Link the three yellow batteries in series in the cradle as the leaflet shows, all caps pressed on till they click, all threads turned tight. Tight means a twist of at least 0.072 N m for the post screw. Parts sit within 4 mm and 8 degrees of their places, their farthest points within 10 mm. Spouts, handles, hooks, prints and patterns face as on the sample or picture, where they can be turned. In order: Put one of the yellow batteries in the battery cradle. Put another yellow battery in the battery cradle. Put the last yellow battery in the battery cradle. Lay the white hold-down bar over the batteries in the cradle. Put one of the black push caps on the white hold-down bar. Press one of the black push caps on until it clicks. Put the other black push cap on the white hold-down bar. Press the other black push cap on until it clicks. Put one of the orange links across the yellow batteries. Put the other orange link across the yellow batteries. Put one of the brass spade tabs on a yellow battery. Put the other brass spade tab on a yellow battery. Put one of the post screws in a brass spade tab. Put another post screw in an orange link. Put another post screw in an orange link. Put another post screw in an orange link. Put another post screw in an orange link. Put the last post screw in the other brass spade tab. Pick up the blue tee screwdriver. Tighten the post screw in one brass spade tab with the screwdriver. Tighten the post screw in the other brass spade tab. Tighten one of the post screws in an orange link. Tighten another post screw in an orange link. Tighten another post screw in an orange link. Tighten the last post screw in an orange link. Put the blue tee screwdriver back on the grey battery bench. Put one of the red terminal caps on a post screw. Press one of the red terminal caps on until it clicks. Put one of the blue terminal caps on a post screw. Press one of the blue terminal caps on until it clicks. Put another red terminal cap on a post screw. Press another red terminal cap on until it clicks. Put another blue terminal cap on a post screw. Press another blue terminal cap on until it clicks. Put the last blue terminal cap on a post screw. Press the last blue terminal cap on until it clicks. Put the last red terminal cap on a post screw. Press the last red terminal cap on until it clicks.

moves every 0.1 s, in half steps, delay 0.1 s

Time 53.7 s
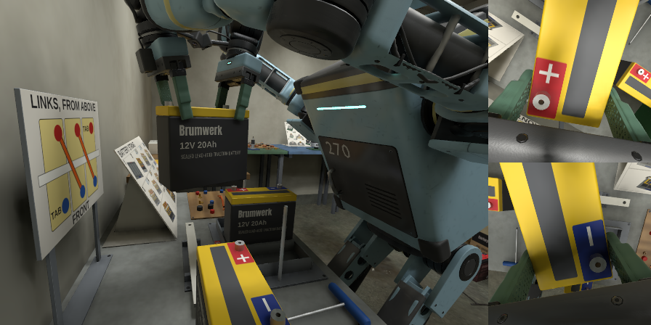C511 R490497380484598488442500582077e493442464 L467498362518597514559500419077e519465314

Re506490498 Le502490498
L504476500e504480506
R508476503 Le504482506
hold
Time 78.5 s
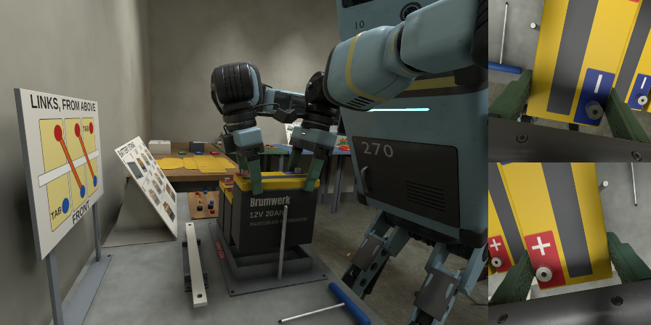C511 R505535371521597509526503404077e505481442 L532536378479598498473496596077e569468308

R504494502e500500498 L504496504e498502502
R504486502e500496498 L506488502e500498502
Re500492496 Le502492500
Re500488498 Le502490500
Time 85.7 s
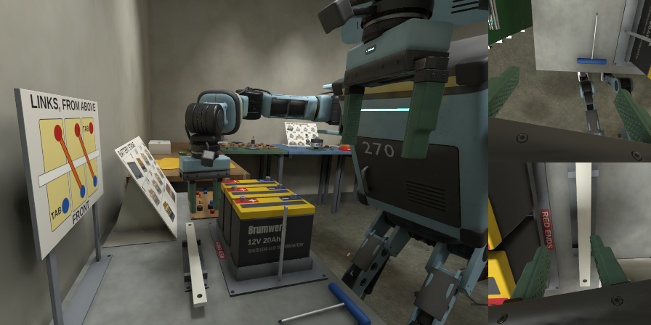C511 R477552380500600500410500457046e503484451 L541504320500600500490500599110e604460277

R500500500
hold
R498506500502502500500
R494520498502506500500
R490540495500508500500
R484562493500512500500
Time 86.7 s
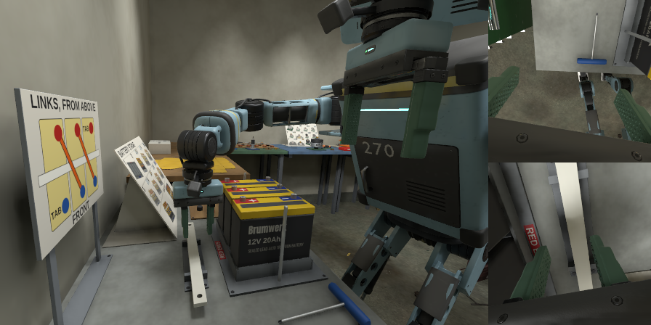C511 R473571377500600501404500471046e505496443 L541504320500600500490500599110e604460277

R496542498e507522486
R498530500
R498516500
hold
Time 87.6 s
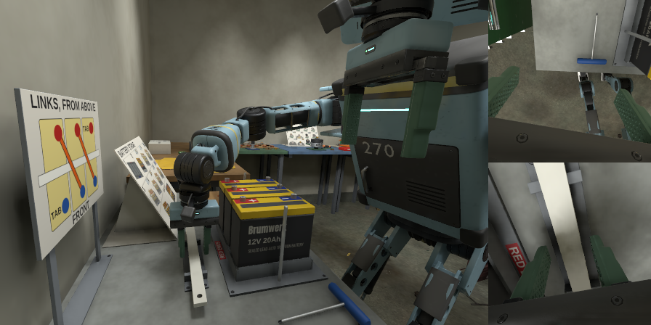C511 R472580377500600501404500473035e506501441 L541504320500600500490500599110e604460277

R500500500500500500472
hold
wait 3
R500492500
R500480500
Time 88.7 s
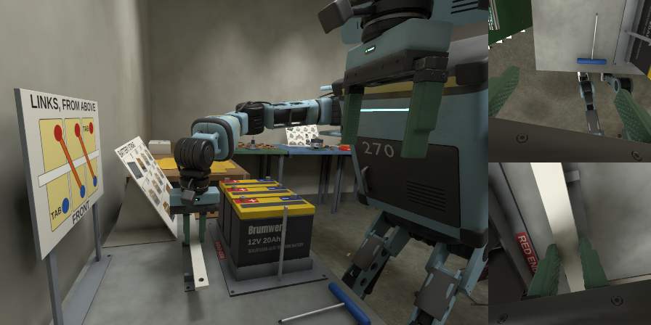C511 R472566377500600500404500473023e505494444 L541504320500600500490500599110e604460277

R498398500e495440512
R502400502500500500500e497444516
R514408507e497450520
R527418514
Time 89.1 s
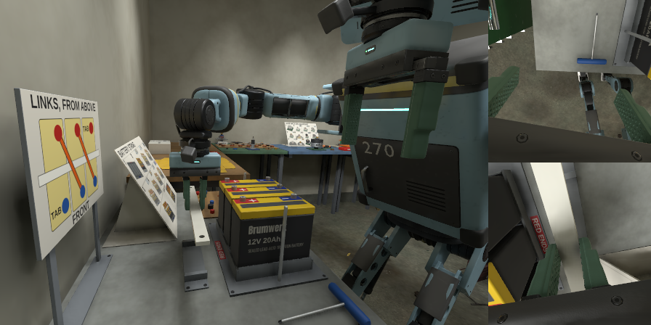C511 R473545378500600500404500473023e504481448 L541504320500600500490500599110e604460277

R551440523
R570462533
R584478540e500476562
R591490542e502480560
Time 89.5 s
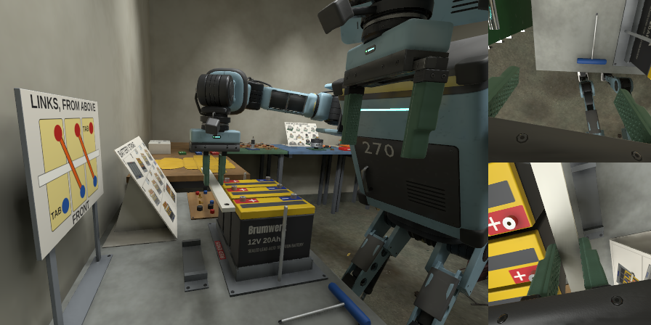C511 R487535384499600500404499473023e503475459 L541504320500600500490500599110e604460277

R593498542e502490554
R593504544e503496546
R580504537e504496536
R566506530
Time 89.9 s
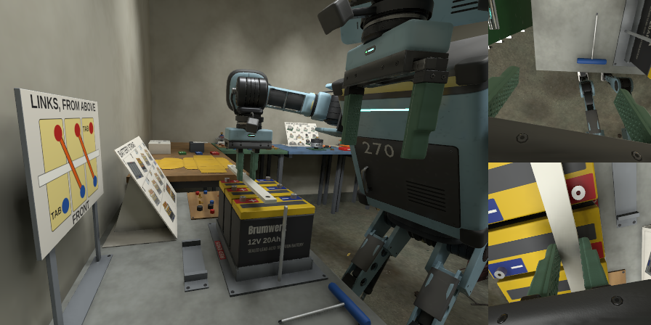C511 R506535394499600500404500473023e504473470 L541504320500600500490500599110e604460277

R543506519
R523506512
hold
R502502500
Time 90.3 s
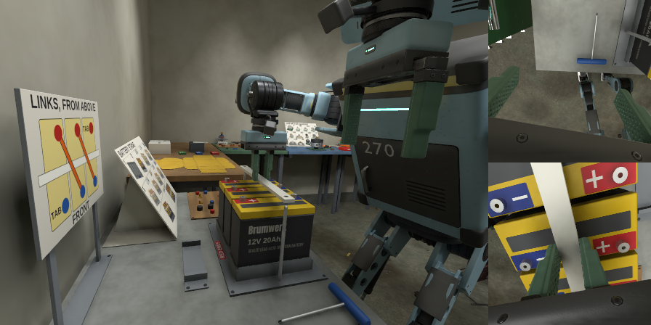C511 R512536397500600501404500473023e504473472 L541504320500600500490500599110e604460277

hold
hold
R500506500
R500510500
R500514500
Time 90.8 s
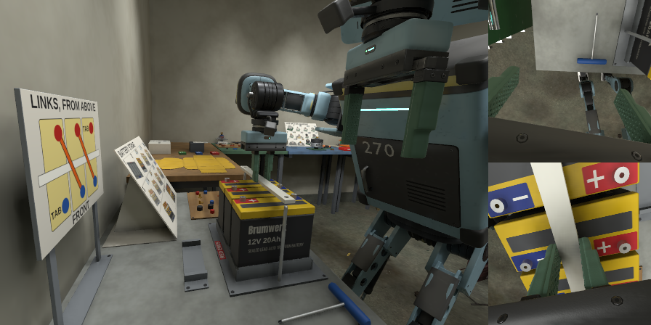C511 R512537396500600501404500473023e504474472 L541504320500600500490500599110e604460277

R500516500
R500516500
R500512500
hold
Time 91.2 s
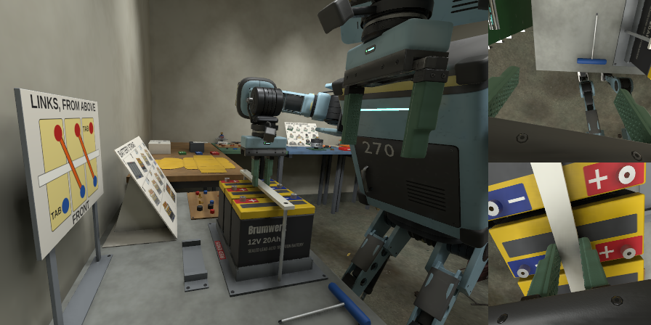C511 R512541396500600501404500473023e504476472 L541504320500600500490500599110e604460277

hold
R500500500
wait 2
R500506500
R500510500
R500514500
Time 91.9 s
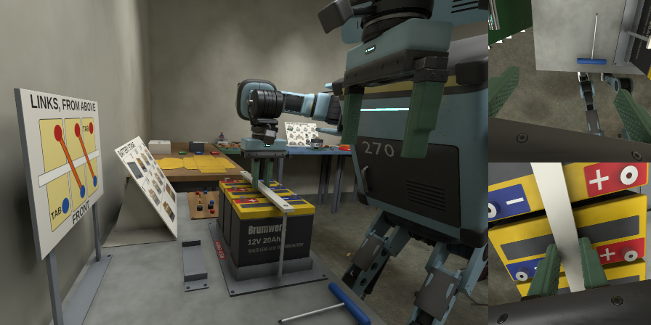C511 R513542397500600501404500473023e504477472 L541504320500600500490500599110e604460277

R500512500
R500508500
R500502500
hold
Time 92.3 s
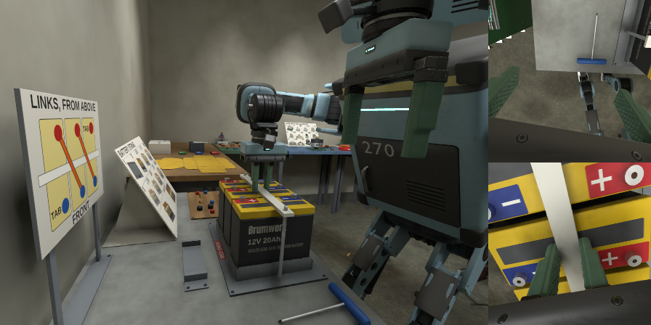C511 R512544397500600501404500473023e503477472 L541504320500600500490500599110e604460277

hold
R500502500500500500513
hold
hold
hold
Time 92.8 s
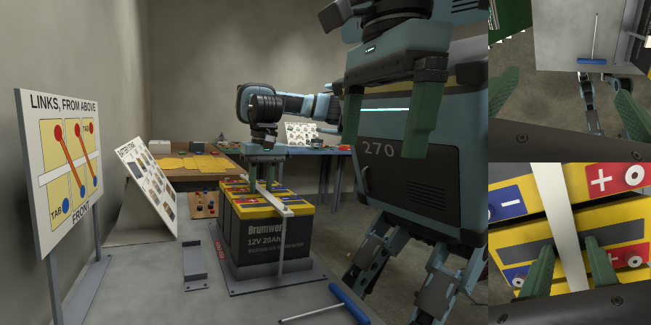C511 R512544397500600501404500473036e503478472 L541504320500600500490500599110e604460277

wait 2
R500488500
R498474500
R493458508500502500500e505472510
R489450519500506500497
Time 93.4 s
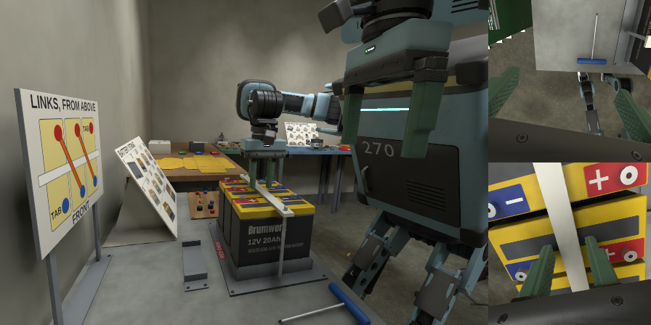C511 R512539397500600501404500473036e504475473 L541504320500600500490500599110e604460277

R478456537500510500500
R466472556500514500500
R453480571500518500500
R446494583502522500500
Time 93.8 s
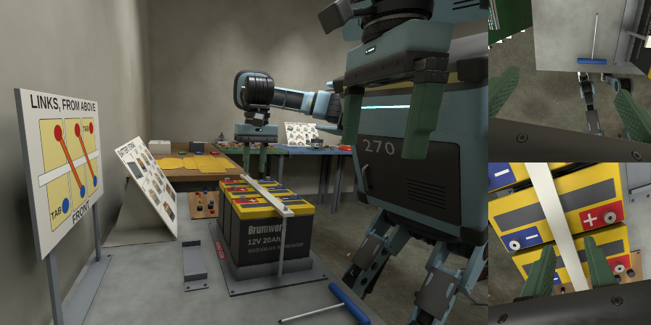C511 R505531408500600500401500483033e507472485 L541504320500600500490500599110e604459277

R444500587502522500500
R446500585500522500500
R446500587500522500500e532506568
R446504585502522500500e530506560
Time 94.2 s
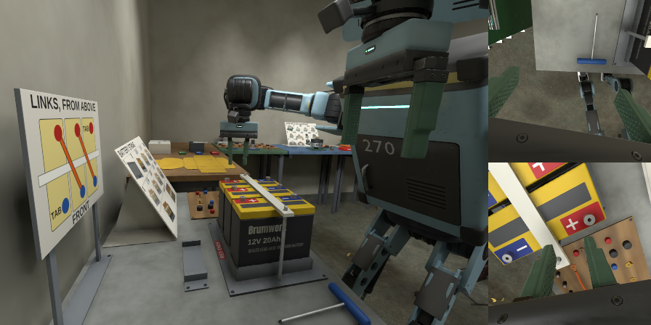C511 R493531427501600500400501500033e513475501 L541504320500600500490500599110e604460277

R449514579502522502500e527514550
R455526571500522502500e525516542
R462548562500524500500e522520534
R469568552500524500500e513524519
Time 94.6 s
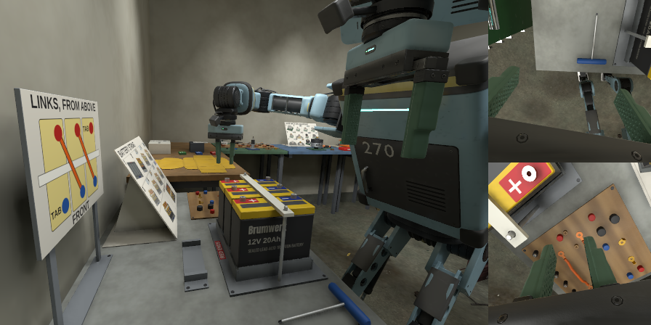C511 R483537443500600500402500518033e519478511 L541504320500600500490500599110e604460277

R473582544500522500500e511526517
R473588542500522500500e505526508
R475590540500522500500
R475586538500522502500
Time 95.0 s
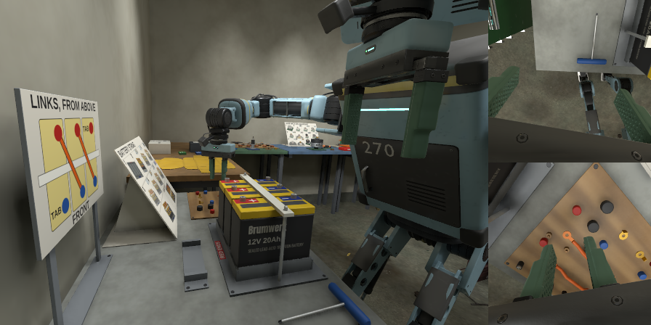C511 R477556452501600500406501534033e520484513 L541504320500600500490500599110e604460277

R478580537500520502500
R480570533500518500500
R486550523500512500500
R491530513500508502500
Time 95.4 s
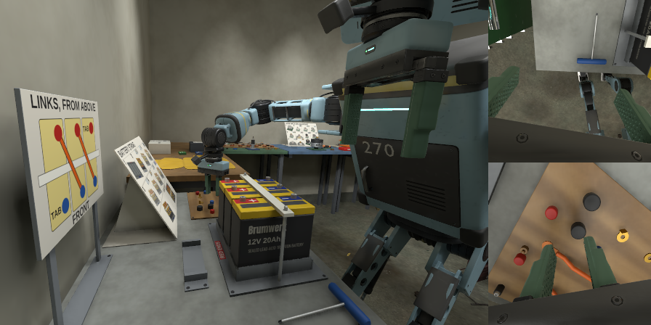C511 R473571459501600500411501546033e520489513 L541504320500600500490500599110e604460277

R496514506
hold
hold
hold
hold
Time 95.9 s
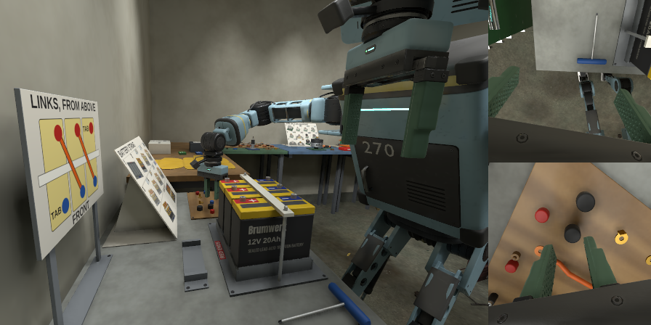C511 R472573460500600500412500548033e520490513 L541504320500600500490500599110e604460277

R498512500
R496526500
R494540500e487508483
R494544502
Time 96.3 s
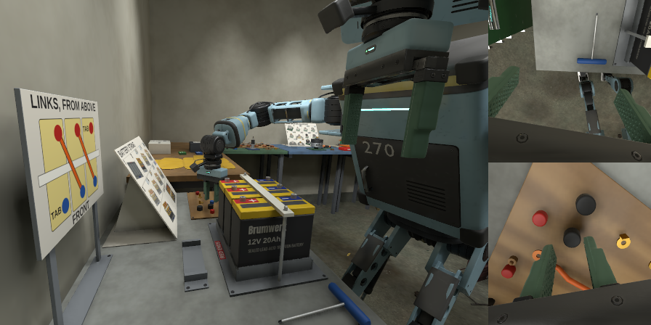C511 R471578460500600500412500548033e519491511 L541504320500600500490500599110e604460277

R496534500
R500520500
R500510500
hold
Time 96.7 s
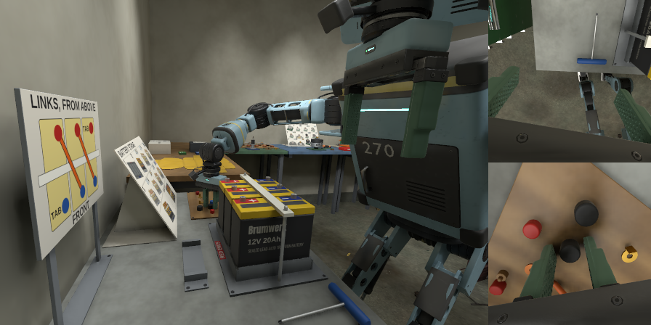C511 R471584460500600500412500548033e518493509 L541504320500600500490500599110e604460277

R500500500
hold
R500498500500500500467
hold
R500500500
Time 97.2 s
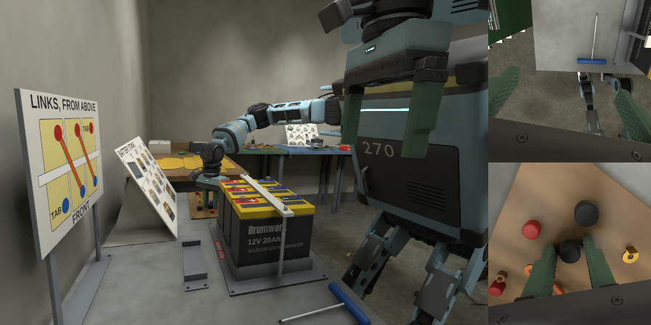C511 R471584460500600500412500548022e518493509 L541504320500600500490500599110e604460277

hold
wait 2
R500488498
R502472496
R505450490
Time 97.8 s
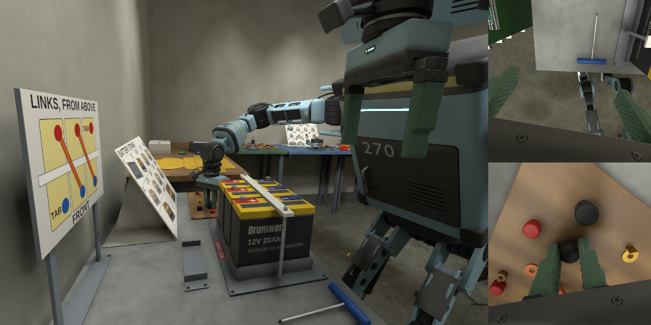C511 R471582460500600500412500548021e518492510 L541504320500600500490500599110e604460277

R509432481
R514416471500498500500
R518410465e502466504
R521408461
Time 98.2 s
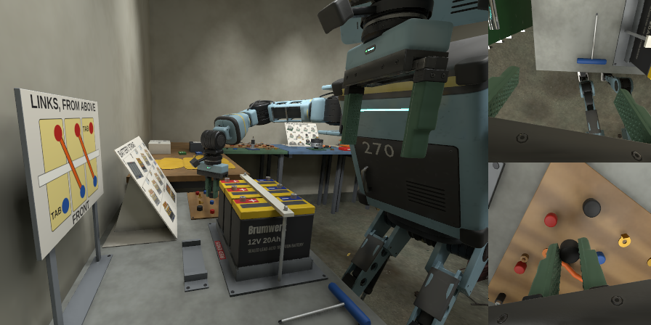C511 R473566455499600500412500547021e520486512 L541504320500600500490500599110e604460277

R519408459500498498500
R519408459
R521408459
R523418455502498500500
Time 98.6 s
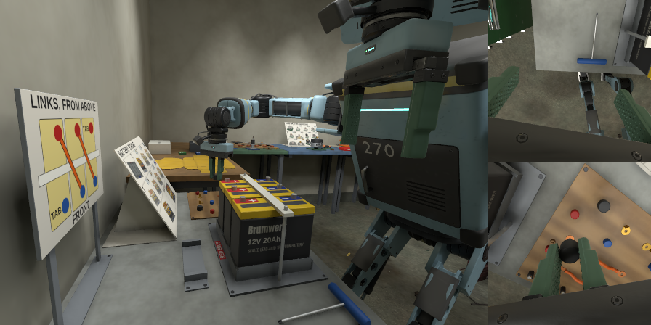C511 R478545446500600500411500546021e519480510 L541504320500600500490500599110e604460277

R527432448e482470473
R532452434500498500500e478472463
R539472422e475478454
R544488415e470486444
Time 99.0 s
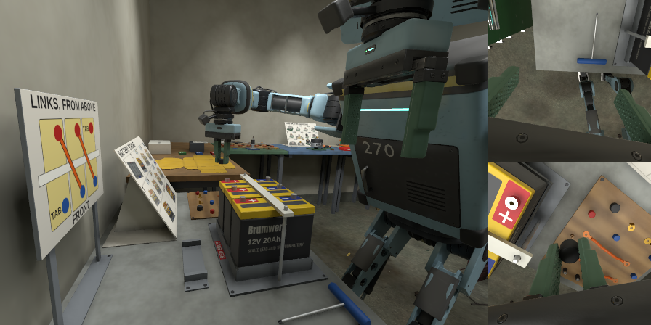C511 R485532433500600500411500545021e514475502 L541504320500600500490500599110e604460277

R546496411e468488434
R548498409498498498500e471488430
R548498409e473488424
R548498409498498500500e475492420
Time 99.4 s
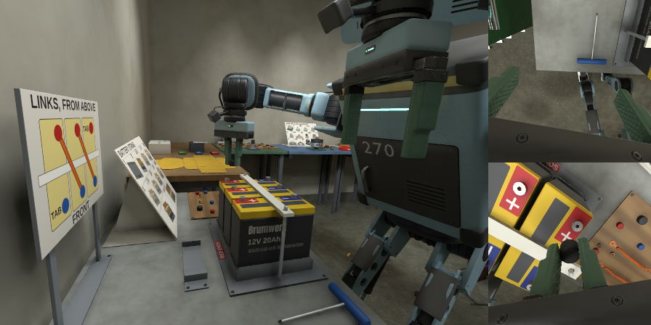C511 R495531414500600500410500544021e508472487 L541504320500600500490500599110e604460277

R548498407e479490416
R548498407500498500500e484488411
R548498407e488492407
R546498409500498500500e494494409
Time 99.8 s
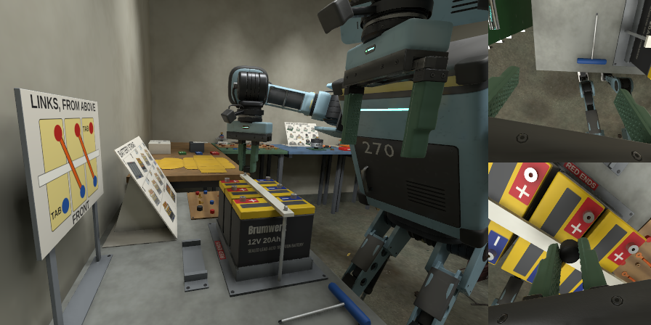C511 R506530394500600501410500543021e504470467 L541504320500600500490500599110e604460277

R546498411498498500500e500494408
R548498409498498500500e506496408
R546500411e510498408
R541504423500498500500e513500419
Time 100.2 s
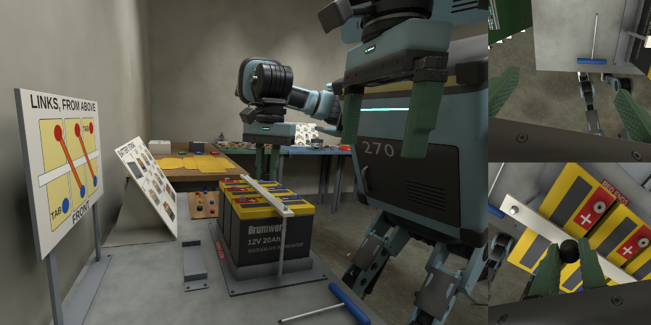C511 R516530374500600500409500542021e505469447 L541504320500600500490500599110e604460277

R534506436
R523508459
R511506479
R503504490
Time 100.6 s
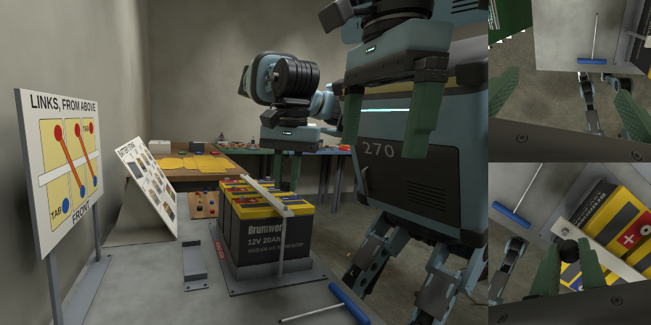C511 R523531362500600501409500541021e508470436 L541504320500600500490500599110e604460277

R500502498
hold
hold
R500506500
R500514500
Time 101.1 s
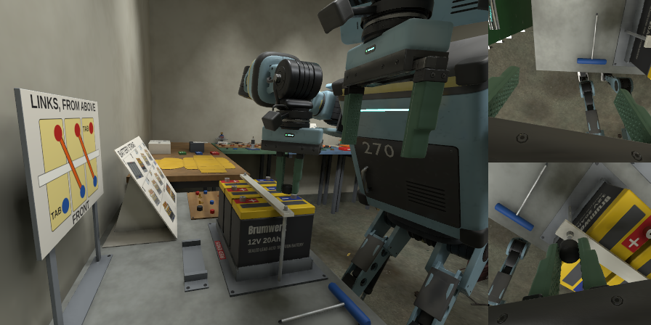C511 R523532361500600500409500541021e508470436 L541504320500600500490500599110e604460277

R500522500
R500526502
R502524502
R500518502
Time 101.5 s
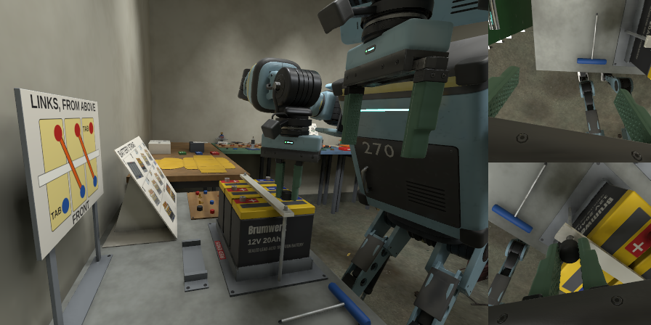C511 R523537361500600500409500541021e507473436 L541504320500600500490500599110e604460277

hold
R500502500
hold
hold
hold
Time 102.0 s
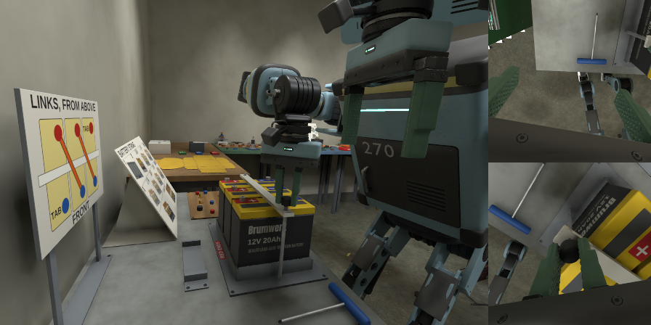C511 R523539361500600500409500541021e507474436 L541504320500600500490500599110e604460277

R498502500
R498508500
R500512500
R500512500
R500512500
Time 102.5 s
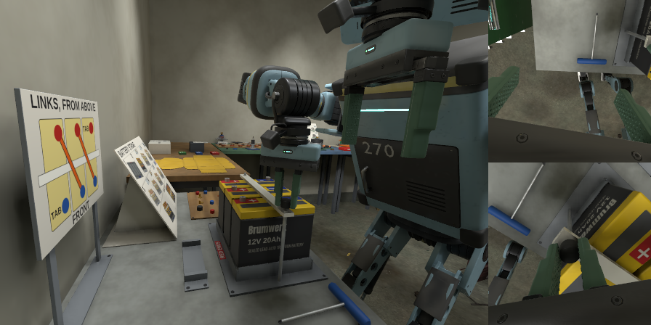C511 R523541361500600500409500541021e507475436 L541504320500600500490500599110e604460277

hold
R500502500
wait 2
R500506500
R500510500
R500516500
R500522500
